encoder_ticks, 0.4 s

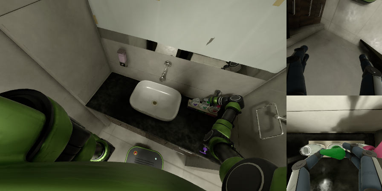R joints 30 27 63 46 -89 54, 657 -430 149, 43 -3 -90, -7 -100 0, 41, tips 0 -29 145, 12 29 146, -12 28 146. L joints 73 -3 103 -35 -106 -66, 135 593 122, 7 19 -98, -98 -19 -10, 126, tips 0 75 145, 12 -74 147, -12 -74 146. Torso joints 814. Base. Camera 102 16 955, 51 13 -85, 24 -97 0
2389,2356,2765,2574,1032,2665,41,0,-29,145,12,29,146,-12,28,146,2878,2009,3219,1646,839,1301,126,0,75,145,12,-74,147,-12,-74,146,814,0,0,2048

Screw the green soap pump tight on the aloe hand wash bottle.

2389,2358,2762,2574,1032,2665,41,0,-30,145,12,28,146,-12,29,146,2877,2009,3218,1646,839,1301,126,0,75,145,12,-74,147,-12,-75,146,814,0,0,2048
